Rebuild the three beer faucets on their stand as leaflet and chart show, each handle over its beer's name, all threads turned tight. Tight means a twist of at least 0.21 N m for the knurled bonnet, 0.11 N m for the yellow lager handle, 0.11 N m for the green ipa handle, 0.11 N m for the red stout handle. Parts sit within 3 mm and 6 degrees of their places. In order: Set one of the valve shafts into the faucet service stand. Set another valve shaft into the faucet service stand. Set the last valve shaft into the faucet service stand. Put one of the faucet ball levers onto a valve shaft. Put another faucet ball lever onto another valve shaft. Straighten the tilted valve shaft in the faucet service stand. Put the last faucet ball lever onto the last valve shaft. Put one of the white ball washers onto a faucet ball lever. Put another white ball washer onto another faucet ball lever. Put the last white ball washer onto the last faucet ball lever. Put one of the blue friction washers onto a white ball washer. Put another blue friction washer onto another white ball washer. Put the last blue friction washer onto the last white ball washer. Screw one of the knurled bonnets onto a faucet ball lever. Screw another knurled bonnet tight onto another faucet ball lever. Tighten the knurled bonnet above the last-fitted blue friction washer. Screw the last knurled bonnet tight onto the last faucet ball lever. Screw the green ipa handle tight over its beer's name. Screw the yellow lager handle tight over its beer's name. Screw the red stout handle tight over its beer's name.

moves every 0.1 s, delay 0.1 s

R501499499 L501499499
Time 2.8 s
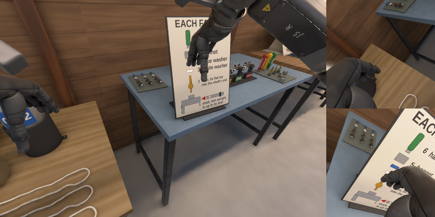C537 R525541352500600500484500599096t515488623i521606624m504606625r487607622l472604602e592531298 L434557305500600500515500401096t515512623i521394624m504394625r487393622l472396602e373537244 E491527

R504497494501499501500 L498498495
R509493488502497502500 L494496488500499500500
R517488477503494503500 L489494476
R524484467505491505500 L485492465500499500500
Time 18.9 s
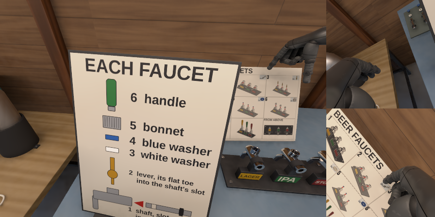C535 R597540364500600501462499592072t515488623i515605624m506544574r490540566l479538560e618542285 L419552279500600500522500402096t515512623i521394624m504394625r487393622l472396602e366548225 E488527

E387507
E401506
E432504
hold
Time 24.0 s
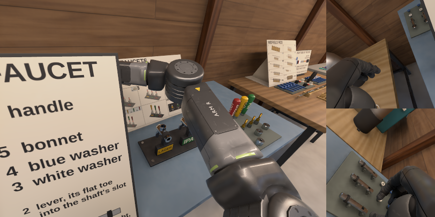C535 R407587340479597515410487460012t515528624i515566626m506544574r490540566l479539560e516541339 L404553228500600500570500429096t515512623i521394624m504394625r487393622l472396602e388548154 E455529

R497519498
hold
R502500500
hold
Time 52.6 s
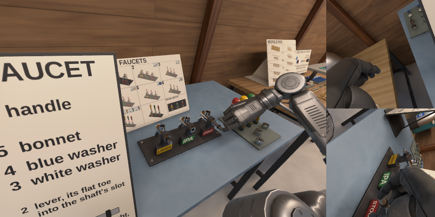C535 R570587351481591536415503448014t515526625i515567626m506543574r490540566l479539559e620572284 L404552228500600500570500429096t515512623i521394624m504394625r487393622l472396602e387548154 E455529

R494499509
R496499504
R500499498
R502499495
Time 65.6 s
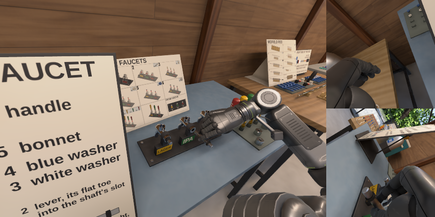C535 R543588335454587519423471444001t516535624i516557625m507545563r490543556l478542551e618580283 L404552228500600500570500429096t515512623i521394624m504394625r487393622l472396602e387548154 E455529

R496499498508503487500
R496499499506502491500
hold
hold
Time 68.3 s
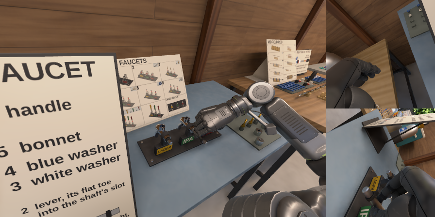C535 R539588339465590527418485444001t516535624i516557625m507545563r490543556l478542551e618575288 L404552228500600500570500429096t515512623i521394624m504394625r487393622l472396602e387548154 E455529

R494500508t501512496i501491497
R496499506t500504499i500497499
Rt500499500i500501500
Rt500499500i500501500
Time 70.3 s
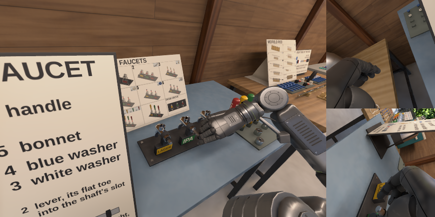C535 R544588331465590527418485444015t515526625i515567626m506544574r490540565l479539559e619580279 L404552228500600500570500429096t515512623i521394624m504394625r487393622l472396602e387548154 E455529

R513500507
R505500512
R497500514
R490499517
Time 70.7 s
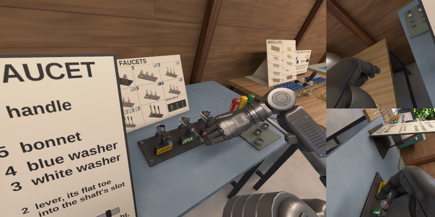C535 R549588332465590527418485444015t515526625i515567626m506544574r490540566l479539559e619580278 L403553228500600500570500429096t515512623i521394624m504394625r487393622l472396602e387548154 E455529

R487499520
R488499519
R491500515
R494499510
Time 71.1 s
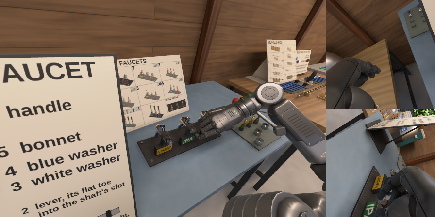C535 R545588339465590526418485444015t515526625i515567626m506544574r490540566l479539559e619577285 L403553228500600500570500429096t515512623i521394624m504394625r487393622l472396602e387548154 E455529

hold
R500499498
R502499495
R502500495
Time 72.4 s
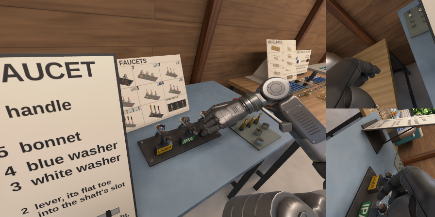C535 R548582338466590527416485447010t515529625i515564626m506544574r490540566l479539559e619577285 L404552228500600500570500429096t515512623i521394624m504394625r487393622l472396602e387547154 E455529

R529481503496519500500t500506498i501494498m500500499r501500500e504500483
R533490511495520500500t502518494i503482493m500500497r500500498l500500498e503501485
R535494516496520501500t500501500i500499500m499500500r499500500l500500501e503499485
R536497520496520500500t501507498i501493498m500500499r500500499l500500499e503496488
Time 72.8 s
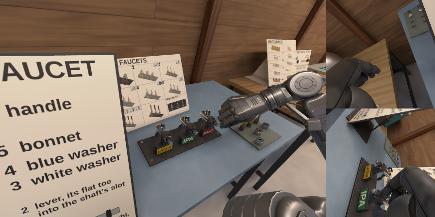C535 R560576340473592530406482471000t516541622i517551622m506544572r490540565l478539558e620577279 L404552228500600500570500429096t515512623i521394624m504394625r487393622l472396602e387548154 E455529

R537497522496520500500t499492503i498510503m500500502r500500501l500500501e502496493
R538497524496520499500e502494495
R539497525496521499500
R540497527496521499500
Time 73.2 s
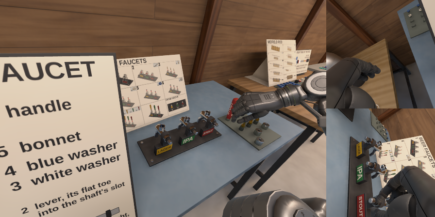C535 R575575349481593531402481499003t515534624i516560625m506544574r490540566l478539559e621576276 L403552228500600500570500429096t515512623i521394624m504394625r487393622l472396602e387548154 E455529

R541497528496521500500i500501500
R541497529496520499500
R541497529496520499500
R541497531497520499500
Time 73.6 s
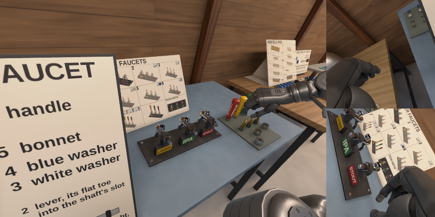C535 R592575360490595529406482528005t515532625i516561625m506544574r490540566l478539559e621572276 L403553228500600500570500429096t515512623i521394624m504394625r487393622l472396602e387548154 E455529

R541497531497520499500
R541498532497520498500
R540499532497521498500
R538501532497521498500
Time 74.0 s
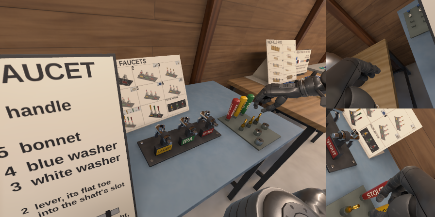C535 R610574372498597526417484553005t515532625i516561625m506544574r490540566l478539559e621566282 L403553228500600500570500429096t515512623i521394624m504394625r487393622l472396602e387548154 E455529

R536503531497521498500
R533509531497520498500
R530516529497520498500
R523523524497518498500
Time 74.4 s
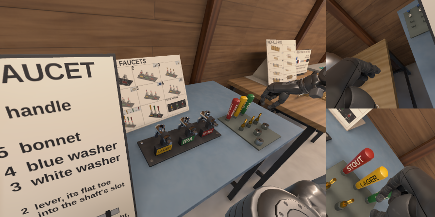C535 R624577384506598520435488575005t515532625i516561625m506544574r490540566l478539559e619561289 L403553228500600500570500429096t515512623i521394624m504394625r487393622l472396602e387548154 E455529

R513528516498514498500
R505524509499509499500
R500513503
hold
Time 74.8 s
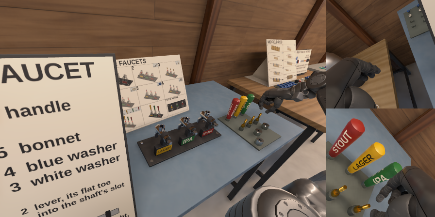C535 R630587389510598516449492585005t515532625i516561625m506544574r490540566l478539559e618561292 L403553228500600500570500429096t515512623i521394624m504394625r487393622l472396602e387548154 E455529

R498499500
hold
R498500500
R497503499500501499500
R496507499
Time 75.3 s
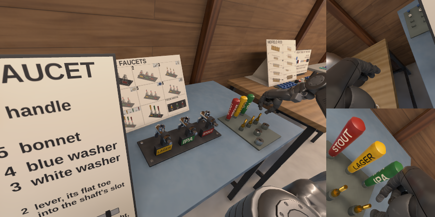C535 R630587389510598516449492586005t515532625i516561625m506544574r490540566l478539559e618561292 L403553228500600500570500429096t515512623i521394624m504394625r487393622l472396602e387548154 E455529

R496510499
R497512499
R498511500
R498509500
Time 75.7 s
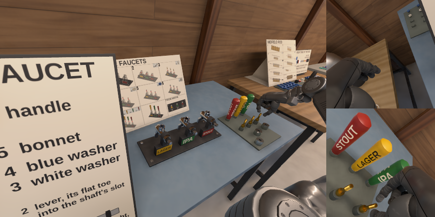C535 R629591389511598516450492586005t515532625i516561625m506544574r490540566l478539559e619563290 L403553228500600500570500429096t515512623i521394624m504394625r487393622l472396602e387548154 E455529

R498505500
hold
R499499500
Rt500504499i500498500
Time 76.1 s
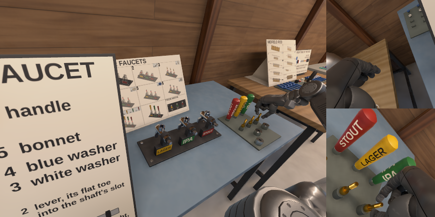C535 R629594389511598516450492586005t515532625i516561625m506544574r490540566l478539559e619564289 L403553228500600500570500429096t515512623i521394624m504394625r487393622l472396602e387548154 E455529

Rt500507499i500496500
Rt500506500
Ri500496500
Rt500504500
Rt500503499i500497499m500500499l501500500
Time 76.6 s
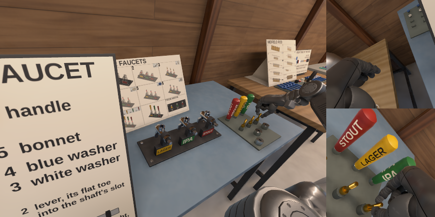C535 R629594389511598516450492586000t515538625i516558626m506544574r490540566l478539559e619564289 L403553228500600500570500429096t515512623i521394624m504394625r487393622l472396602e387548154 E455529

Ri501497498m500500497r500500498l501500498
Rt501505498i501494498r500500497
Rm500500497r500500497l500500497
Rm500500497r500501497l500501498
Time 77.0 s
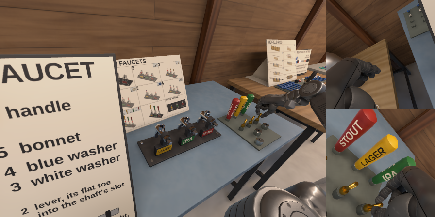C535 R629594389511598516450492586000t515538624i516557625m506544572r490540564l479539558e619564289 L403553228500600500570500429096t515512623i521394624m504394625r487393622l472396602e387548154 E455529

Rm500500497l500501498
hold
Rt501506499r500501499
Rm500500499
R498498500r500500499
Rt501506498i501494499m500500499l500500499
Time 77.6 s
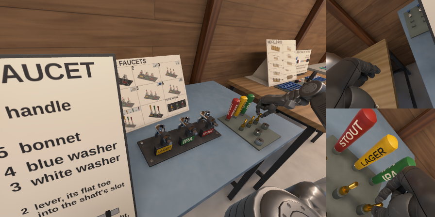C535 R629594389511598516450492586000t515539625i516557625m506544568r490541561l478540555e619564289 L403553228500600500570500429096t515512623i521394624m504394625r487393622l472396602e387548154 E455529

R499498500r500500499
Rm500500499
Rt501507498
Ri501494498m500500499
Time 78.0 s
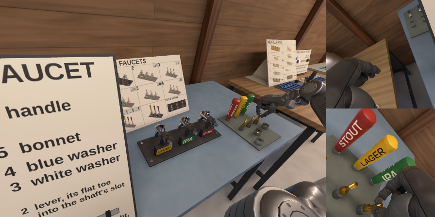C535 R629594389511598516450492586000t515539625i516557626m506544567r490541560l478540554e619564289 L403553228500600500570500429096t515512623i521394624m504394625r487393622l472396602e387548154 E455529

Rt500503499i500497499
Rt500499500i499500500m500500501
Rt500499500i500501500m500500501
Rt500499500i500502500
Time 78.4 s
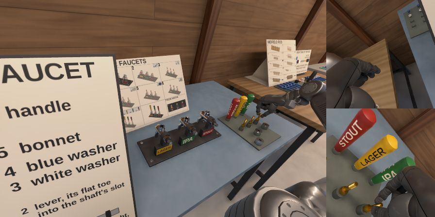C535 R629594389511598516450492586000t515538625i516557626m506544567r490541560l478540554e619564289 L403553228500600500570500429096t515512623i521394624m504394625r487393622l472396602e387548154 E455529

Rt500498500i500502500
Rt500497500i500503500
Rt500496500i499503500m500500502r500500502l500500502
Rm500499504l501499503
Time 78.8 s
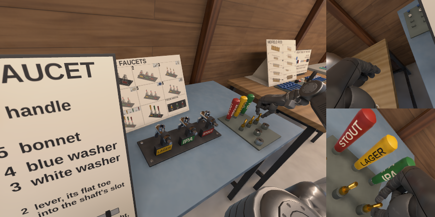C535 R629594389511598516450492586002t515535625i516560626m506544568r490541560l478540554e619564290 L403553228500600500570500429096t515512623i521394624m504394625r487393622l472396602e387548154 E455529

Rl501498503
Rm500499503r500500502l501499503
Rm500500502l500500502
Rm500500502r500500502
Rr500500502l500500501
hold
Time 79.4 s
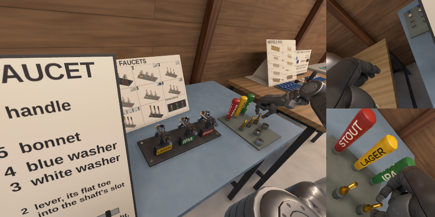C535 R629594389511598516450492586004t515533625i515561626m506543573r490541564l479539559e619564290 L403553228500600500570500429096t515512623i521394624m504394625r487393622l472396602e387548154 E455529

Rt500506500i501493500r500499502
hold
R500499500t500506499i501492499
hold
Rt500506498i501493498r500500499
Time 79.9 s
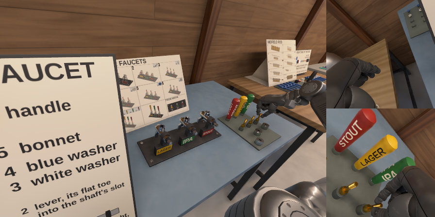C535 R629594389511598516450492586000t515537625i516556626m506543574r490540566l479539559e619564290 L403553228500600500570500429096t515512623i521394624m504394625r487393622l472396602e387548154 E455529

Rt501508497i502491497m500500497r500500497l500500498
Rl501500497
R498498500t501508498m500500497r500500497
Rm500500497r500500497l501501497
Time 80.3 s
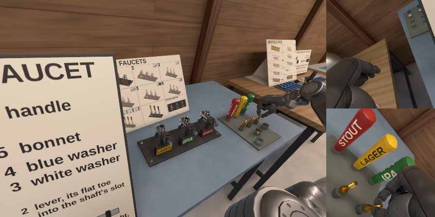C535 R630594389511598516450492586000t515537624i517555626m506543571r490540564l479539557e619564290 L403553228500600500570500429096t515512623i521394624m504394625r487393622l472396602e387548154 E455529

Rm500500497r500500497
R499499500m500500497r500500497l500501498
R499498500m500500497l500501498
R499493500r499501498
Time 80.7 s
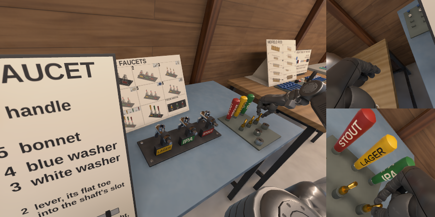C535 R629594389511598516450492586000t515538625i517555626m506543568r491540560l479540554e619564290 L403553228500600500570500429096t515512623i521394624m504394625r487393622l472396602e387548154 E455529

R498488500
R498485500m500501499l500501499
R498483500r500501499
R496477499
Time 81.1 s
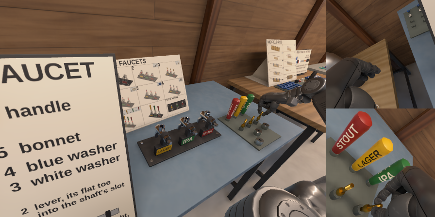C535 R629591389511598516450492586000t515538625i517555626m506543566r490541558l479541553e619562290 L403553228500600500570500429096t515512623i521394624m504394625r487393622l472396602e387548154 E455529

R491470498
R481463493500500501500e500494498
R470461488
R460465484499501502500
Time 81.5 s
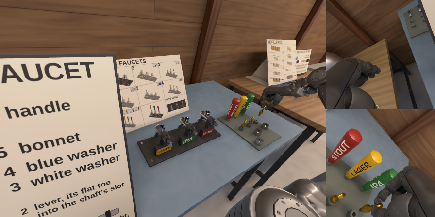C535 R626580388511598516450491586000t515538625i517555626m506544565r490542558l479541552e619559290 L403552228500600500570500429096t515512623i521394624m504394625r487393622l472396602e387548154 E455529

R453472483499501502500
R449480483499501503500t502509497r500501499
R447486484499500503500
R445491486
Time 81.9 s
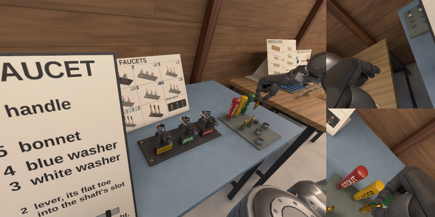C535 R609568381508598515451491587000t515538625i517555626m506544565r490542558l479541552e620557286 L404552228500600500570500429096t515512623i521394624m504394625r487393622l472396602e387548154 E455529

R444493487499500502500
R443493488499500501500
R443493489500500500500e498497508
R442492490500499498500e496496515
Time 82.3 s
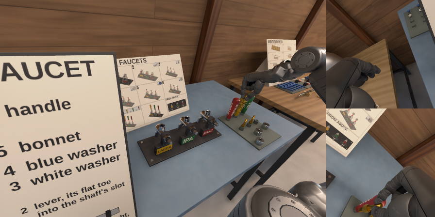C535 R588565375506599514451491587000t515538624i517555626m506544565r490542557l479541552e621555284 L404552228500600500570500429096t515512623i521394624m504394625r487393622l472396602e387547154 E455529

R443490490500499498500e493496522
R444491489500499497500e491493524
R447495489501499497500e490493524
R459505491e493496516
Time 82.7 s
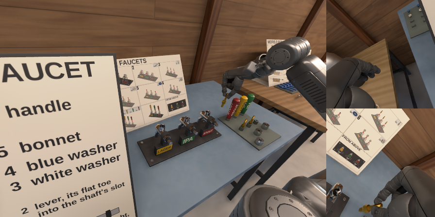C535 R566562371509599515450492586000t515538624i517555626m506544565r490542557l479541552e618553292 L404552228500600500570500429096t515512623i521394624m504394625r487393622l472396602e387548154 E455529

R474513494500500499500
R489512497
hold
hold
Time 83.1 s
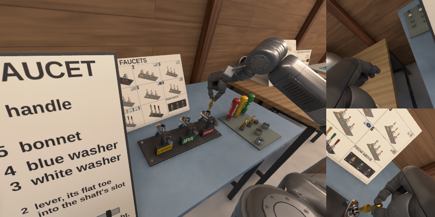C535 R554565368512598515450493586000t515538624i517555626m506544565r490542557l479541552e617552296 L404552228500600500570500429096t515512623i521394624m504394625r487393622l472396602e387548154 E455529

hold
R498499499501502499500
R497500499502505498500
R497502498502506497500
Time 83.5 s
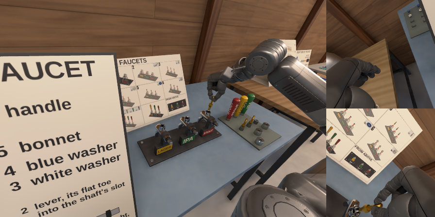C535 R554566368512598515451492587000t515538624i517555626m506544565r490542557l479541552e617552296 L404552228500600500570500429096t515512623i521394624m504394625r487393622l472396602e387548154 E455529

R497504498502507497500
R498506498501505497500
R498507499501504498500
R499507500
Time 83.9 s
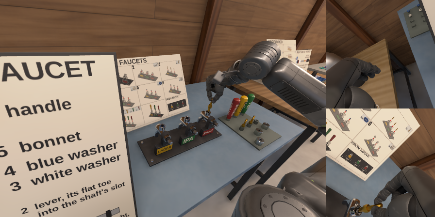C535 R554567367517597517458492590000t515538624i517555626m506544565r490542557l479541552e616551296 L404552228500600500570500429096t515512623i521394624m504394625r487393622l472396602e387548154 E455529

R499507500
R499507499
R499507499
R499504500t503508497
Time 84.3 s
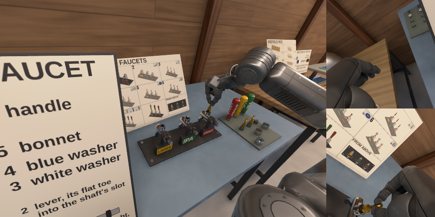C535 R554570367518597517459492591000t515538624i517555626m506544565r490542557l479541552e617551295 L404552228500600500570500429096t515512623i521394624m504394625r487393622l472396602e387548154 E455529

hold
hold
hold
R499501500500496500500
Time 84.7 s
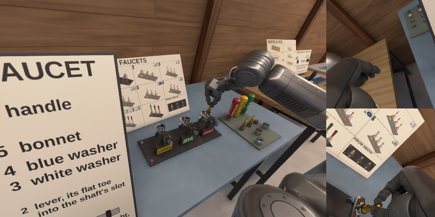C535 R554572367518597517459492591000t517538624i517555626m506544565r490542557l479541552e617551295 L404552228500600500570500429096t515512623i521394624m504394625r487393622l472396602e387548154 E455529

R499502500500494500500
R500502500500502500500
R500501500500510500500t500508498
R499501500500503500500
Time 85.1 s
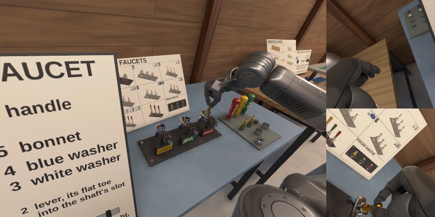C535 R554572367517597517457492590000t517538624i517555626m506544565r490542557l479541552e617551294 L404552228500600500570500429096t515512623i521394624m504394625r487393622l472396602e387548154 E455529

R498502500500493500500
R500502500500497500500
R500502500500508500500
R499503501500506500500
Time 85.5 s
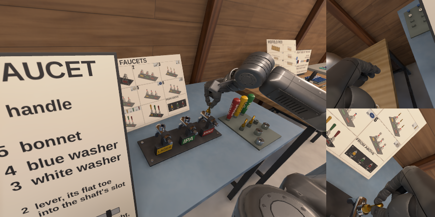C535 R554573367517597517458491590000t516538624i517555626m506544565r490542557l479541552e617550294 L404552228500600500570500429096t515512623i521394624m504394625r487393622l472396602e387548154 E455529

R499503501500498500500
R500503500t499505498i500493498
R500502499500498499500t499504499i500495498
R499503500t499502499i500497499m500500501r500500501l500499501
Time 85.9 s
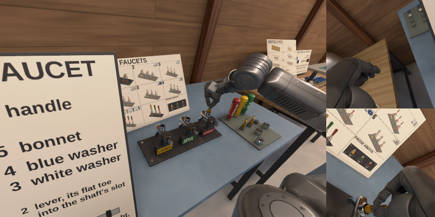C535 R554574367517597517460491591000t516541624i517552625m506544565r490542557l479541552e617550294 L404552228500600500570500429096t515512623i521394624m504394625r487393622l472396602e387548154 E455529

R499502501499499500500m500500502r500499502l500499502
R500501500500493500500r500499502e503505495
R501500500500487500500r500499502
R501500499500483500500m500500501
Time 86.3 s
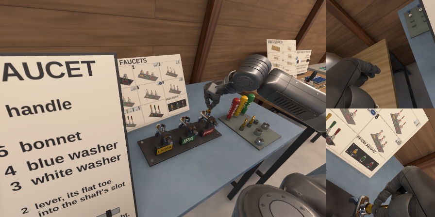C535 R554575367517597517457492590000t515540624i517552625m506544567r490542559l478540554e618550293 L404552228500600500570500429096t515512623i521394624m504394625r487393622l472396602e387548154 E455529

R500500500500485500500
R500500500500495500500
R499500501500506500500t500503499i501497499
R499500501500512500500t500504499i501496498m500500499r500501499
